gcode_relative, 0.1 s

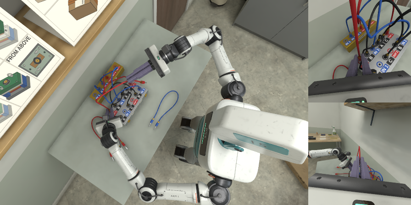R 539 -136 408, 71 65 -27, 68 -74 0, 5. L 673 -12 117, 37 -59 -72, -84 -53 0, 13. Base. Camera 371 91 1085, 6 -22 -97, -97 -24 0

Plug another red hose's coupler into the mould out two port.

T1 G91 G1 X0.0 Y0.0 Z0.0 A0.0 B0.0 C0.0 S0.3
T2 G91 G1 X-0.2 Y0.9 Z-10.1 A0.7 B0.7 C0.0 S0.0
